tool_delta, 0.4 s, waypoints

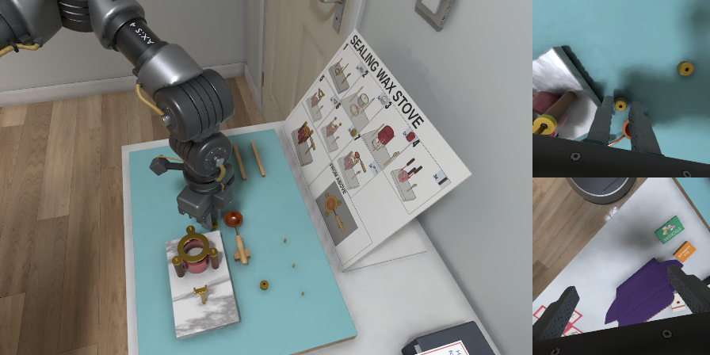R -48 301 -144, 0 100 0, 28 0 96, 110. L -85 609 383, 0 100 0, 47 0 88, 21. Base. Camera 663, 3 78 63, 100 -4 0

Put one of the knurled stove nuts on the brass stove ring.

R500500500 L499501517500500500500 B500500500
